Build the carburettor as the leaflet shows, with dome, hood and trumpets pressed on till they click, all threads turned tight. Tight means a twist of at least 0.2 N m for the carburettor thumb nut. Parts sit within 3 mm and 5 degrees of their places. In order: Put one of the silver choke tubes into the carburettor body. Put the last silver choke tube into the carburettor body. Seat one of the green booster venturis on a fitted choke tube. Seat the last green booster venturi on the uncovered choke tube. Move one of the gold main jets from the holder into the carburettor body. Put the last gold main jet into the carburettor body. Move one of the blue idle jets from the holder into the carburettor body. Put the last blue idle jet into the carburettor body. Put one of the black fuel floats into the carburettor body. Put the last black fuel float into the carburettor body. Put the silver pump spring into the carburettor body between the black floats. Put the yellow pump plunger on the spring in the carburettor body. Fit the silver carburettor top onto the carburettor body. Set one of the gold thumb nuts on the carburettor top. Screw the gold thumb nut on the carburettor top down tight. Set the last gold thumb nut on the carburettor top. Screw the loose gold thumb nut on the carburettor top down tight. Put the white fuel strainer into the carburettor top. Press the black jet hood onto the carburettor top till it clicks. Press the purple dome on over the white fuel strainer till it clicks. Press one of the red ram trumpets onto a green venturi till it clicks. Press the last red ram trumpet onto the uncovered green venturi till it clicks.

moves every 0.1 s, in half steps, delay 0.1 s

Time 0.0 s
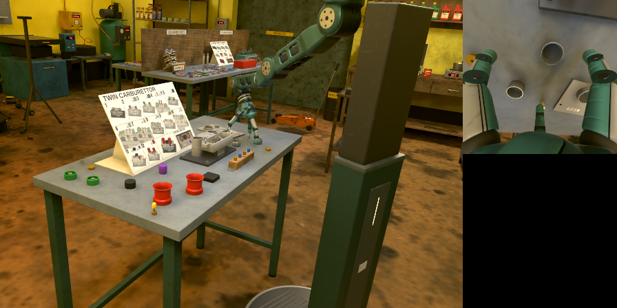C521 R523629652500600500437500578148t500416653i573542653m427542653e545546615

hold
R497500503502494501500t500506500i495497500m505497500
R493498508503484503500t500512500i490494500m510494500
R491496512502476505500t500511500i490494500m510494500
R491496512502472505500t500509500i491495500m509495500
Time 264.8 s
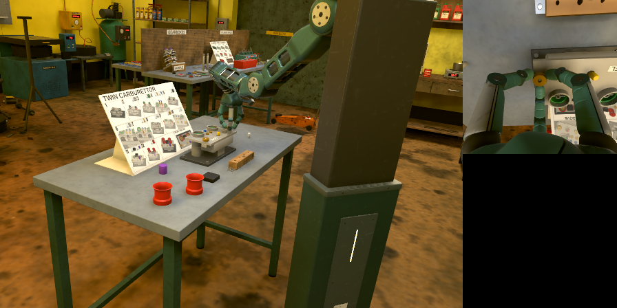C521 R505611627500600500426500433026t500478652i517510651m481511652e532558563

R503500499500384500500t500499500
R503502499500384500500i502501501m499500501
R502502501500384500500
R502500501500386500500
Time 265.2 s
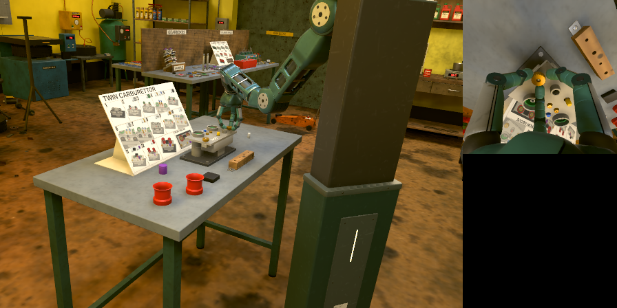C521 R505611627500600500489500401028t500478652i519511652m480511652e539565557

R502498501502414501500
R501500503502458501500t500499501
R500500500
Ri501501501
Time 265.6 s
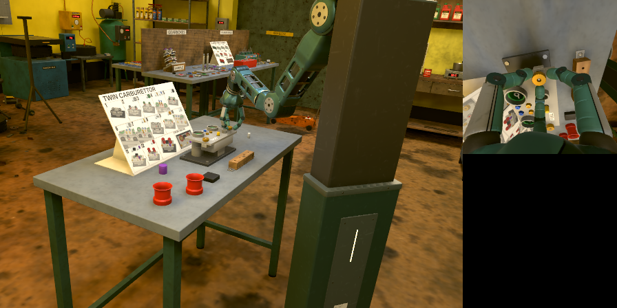C521 R505611627500600501538500407029t500477652i519511652m480512653e545569555

Rt500501500i500500501m501500500
Rt500506500i496498500m505497500
Ri495497500
R502500501500502500500t500503500i495497500m505497500
R501502498500504500500t500503498i496498498m504498498
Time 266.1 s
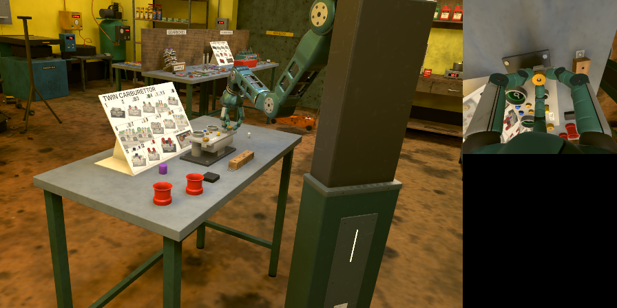C521 R505611627500600501538500407023t500479653i517510653m483510653e545569555

R501502498500532500500t500508496i492495495m509495495
R501502498498574499500t500512494i488493492m513492492
R501500498500604500500t500511495i490494494m511493493
R500500500500614500500t500509496i493496496m509494495
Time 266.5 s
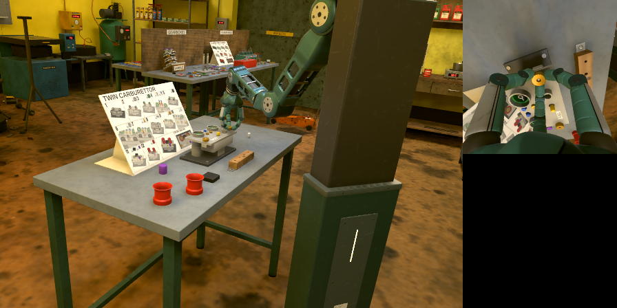C521 R505611627500600500514500401020t500480652i515508651m484509652e543568555

R500500500500616500500t500510496i492495496m511493494
R500498500500616500500t500510495i490494494m512492493
R502498501501616498500m512492493
R502498501501614498500i490494495
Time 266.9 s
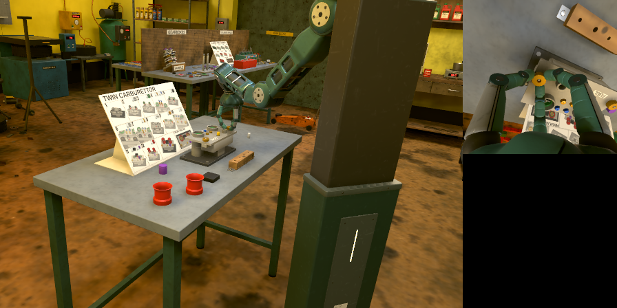C521 R505611627500600500429500430020t500481652i515508651m484509652e531557563

R502498501500606500500t500510496m513492493
R502498501500594500500
R502498501500584500500
R504498499500556500500
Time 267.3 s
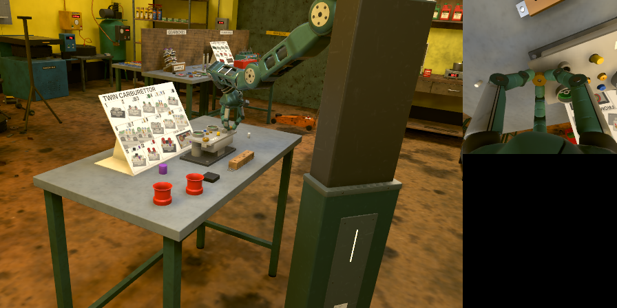C521 R505612627500600501401500488020t500481652i515509651m484509652e526545572

R504498499499526502500
hold
hold
R503498499499498502500t500508497i490495495m511493495
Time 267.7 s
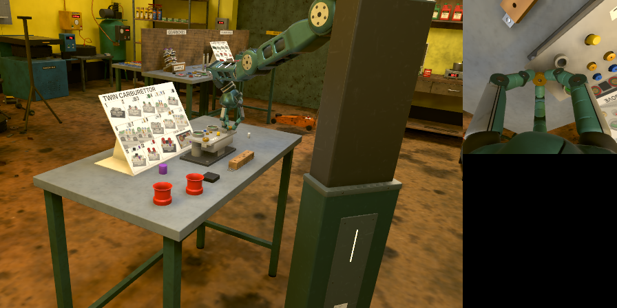C521 R505611627501600501401501514020t500482652i515509652m484509652e524537577

R503500499499490502500t500503499i496498498m505497498
R502500501499462502500t500499500i501500500m500500499
R503500499500432500500t500499500m499500500
R503500499500412500500t500498500i501501500m499501500
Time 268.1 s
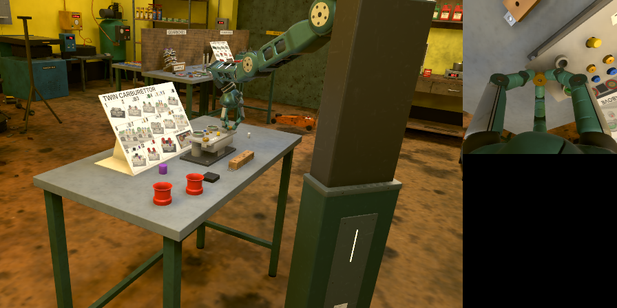C521 R505611627500600500400500504022t500481652i516509652m483510652e525541575

R501500498500398500500t500497500i501501500m499501500
R498500499500388500500t500498500
R498502499500384500500m500500499
R500500500500384500500
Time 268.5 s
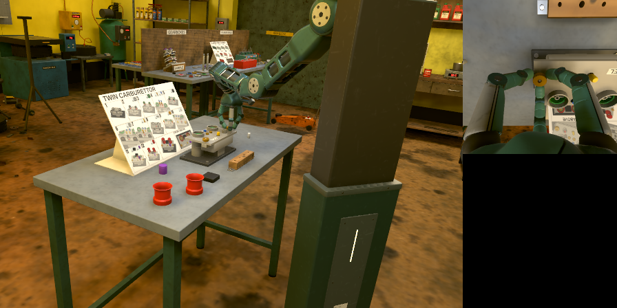C521 R505611627500600500421500438027t500478652i518510652m481511652e531557564

R503500499500384500500i501501500
R503500499502384501500t500499500i502501500m499500500
R502500501499384502500
R501500503500402500500t500499500m499500501
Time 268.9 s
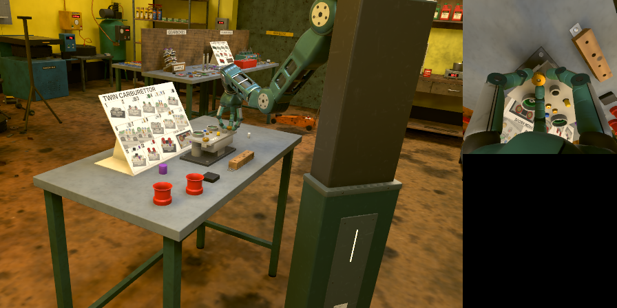C521 R505611626501600500493500400028t500478652i519511652m481511652e540567556

R501500503502444501500
R500500500
hold
R501500498500500500500
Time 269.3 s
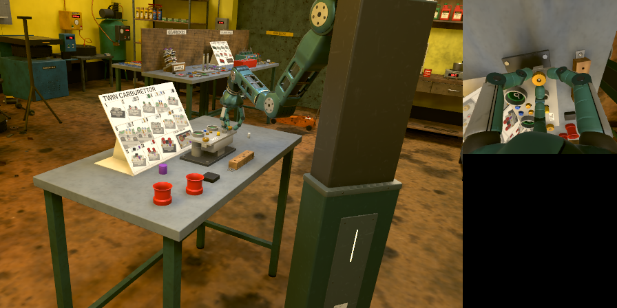C521 R505611627500600501538501407030t500477652i520511652m480512653e545569555

hold
hold
Rt500504500i497498500m504498500
R500500500498502499500i496498500m505497500
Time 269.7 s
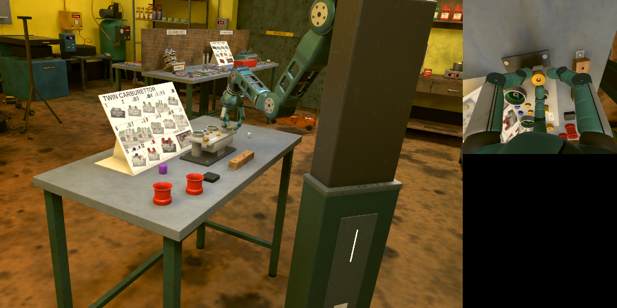C521 R505611627500600501538501407030t500477652i520511652m480512653e545569555

Rt500505500
R500500500500510500500t500501500m501499500
R501502498500548500500t500504498i497498498m505497497
R501502498500590500500t500507497i492496496m510495495
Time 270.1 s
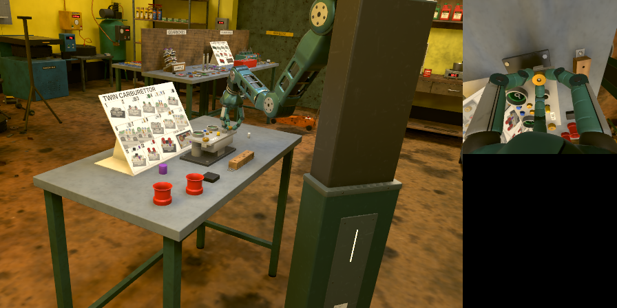C521 R505611627500600500532500405023t500479653i517510652m483510653e544568555

R500500500500610500500t500509496i492495496
R499500502500614500500t500510496m510494495
R499500502500616500500t500511495i492495496m512493494
R501498503501616498500t500511495i491494495m513492493
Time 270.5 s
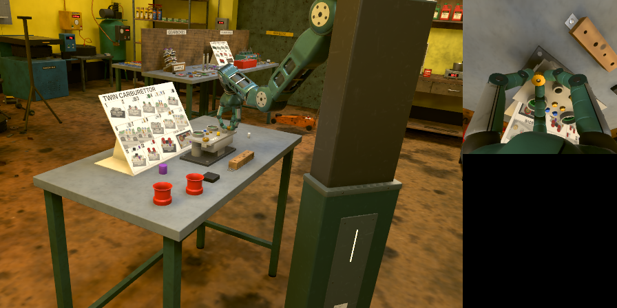C521 R505612626500600500447499415020t500480652i514508651m484509652e535562559

R501498503501616498500
R502498501501614498500
R504498501500602500500m513492493
R504498501500590500500
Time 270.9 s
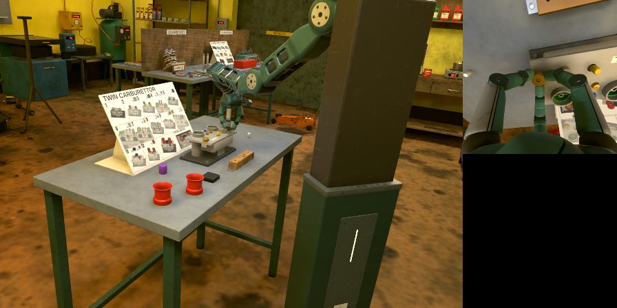C521 R504612627500600500402500479020t500480652i514508651m484509652e527548570

R506498502500574500500
R506498500500544500500
R506498500499516502500
hold
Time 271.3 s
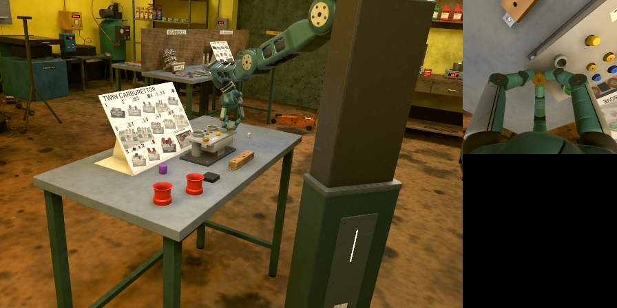C521 R504612627501600501401501513020t500481652i515509651m484509652e524537577

hold
Rt500506498i493496497m509494496
R504500499499492502500t500501499i498499499m502499499
R504500499499464502500t500499500i501500500m499500500
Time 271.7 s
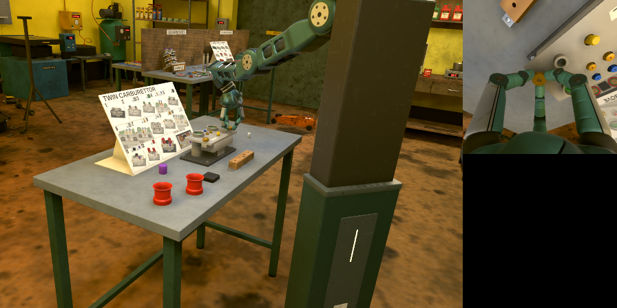C521 R504611627501600501401500513021t500480652i515509651m483510653e524537577

R504500499500436500500t500498500i501501500
R503500499500416500500t500498500i501501500m499501500
R500502500500400500500
R500502500500388500500i500500499m500500499
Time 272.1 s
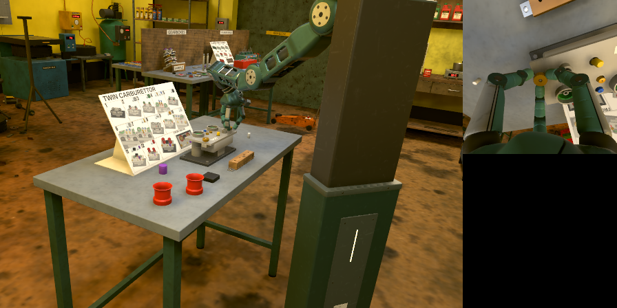C521 R505611627500600500406500467026t500478652i518510652m481511653e527549570

R501500498500384500500
R501500498500384500500
R501500498500384500500
R502500501500384500500i501501500m499501500
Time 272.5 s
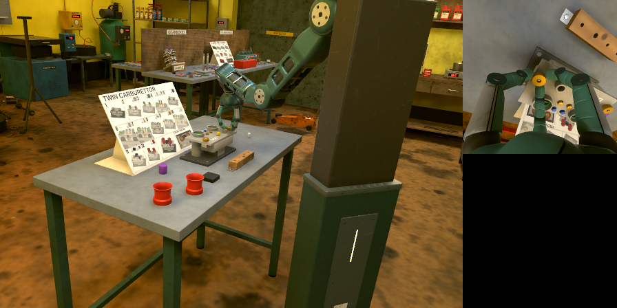C521 R505611627500600500461500408026t500478652i517510651m481511652e536563559

R502500501500384500500t500499500i502501501
R502500501502398501500
R502500501502440501500
R499500502
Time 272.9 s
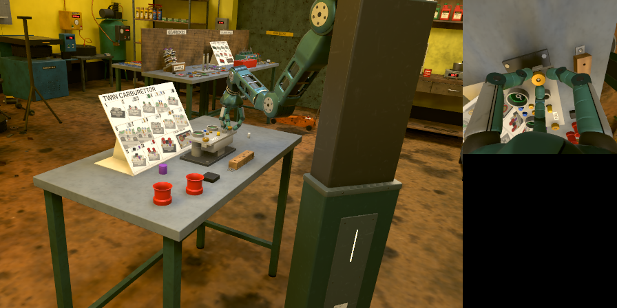C521 R505611627500600501535501406029t500477652i519511652m480512652e544568555

Ri501501500
hold
Rt500503500i498499500m503498500
R503500499t500504500m504498500
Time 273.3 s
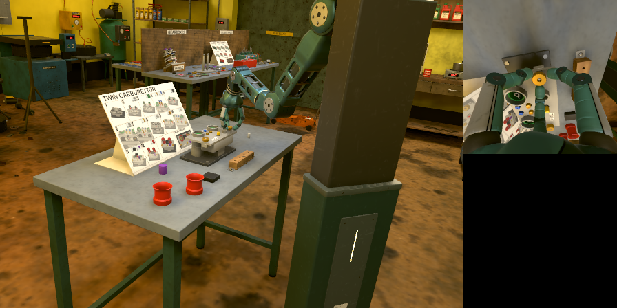C521 R505611627500600501538501407028t500478652i519511652m480511652e545569555

Rt500504500i497498500m504498500
R501500498500502500500t500499500i497498500m504498500
R501500498500516500500i497498501m500500499
R501502498498558499500t500504499i498499499m504498498
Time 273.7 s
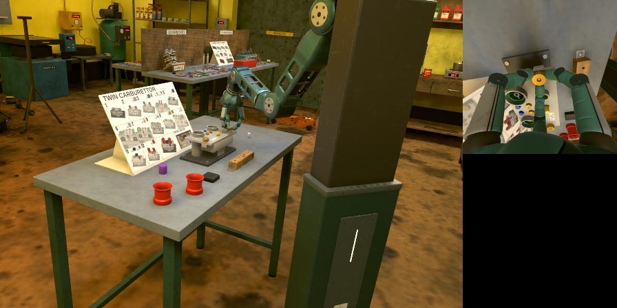C521 R505611627500600501536501407024t500478653i516509652m483510653e545569555

R500502500498596499500t500509497i493496496m509495496
R499500502500612500500t500513495i489494493m513492493
R500500500502614501500
R500498500503616499500
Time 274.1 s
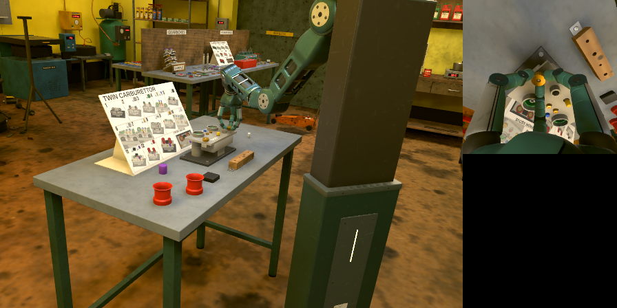C521 R505612626500600500471499404020t500480652i514508651m484509652e539566557

R502498501501616498500
R501498503500616500500
R502498501500612500500
R504498501500600500500
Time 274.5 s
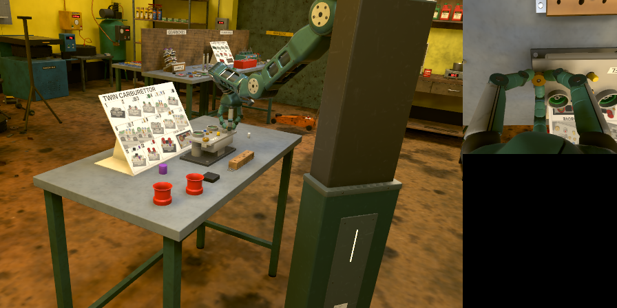C521 R505612627500600501406500466020t500481652i514508651m484509652e528551568

R504498501500588500500
R504498501499568502500
R504498499499536502500
R504498499497512501500
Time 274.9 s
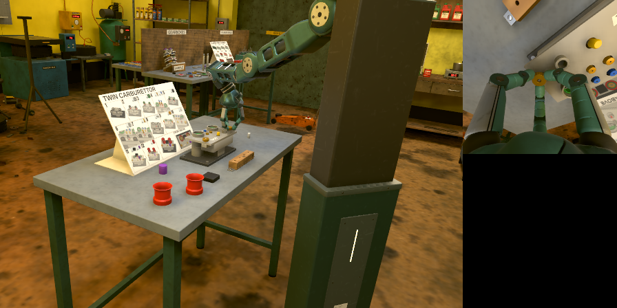C521 R504612627500600501401500512020t500481652i515508651m484509652e525539575

R504498499
hold
hold
Rt500505498i494497498m508496497
R504498499500492500500t500501500i499500500m501500500
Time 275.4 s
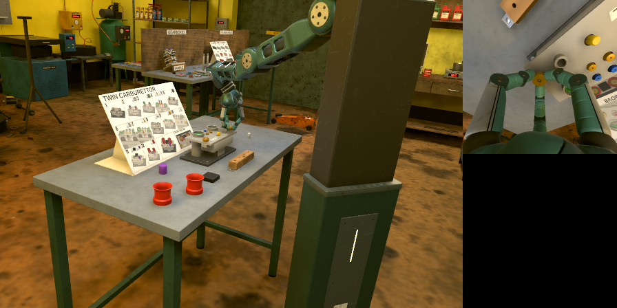C521 R505612627501600500401501514020t500481652i515509651m484510652e524536577

R504500499499464502500t500499500i501500500m499500500
R503500499499436502500t500498499i501500499m499501499
R503500499499416502500t500497500i501500499m499501499
R500500500500400500500
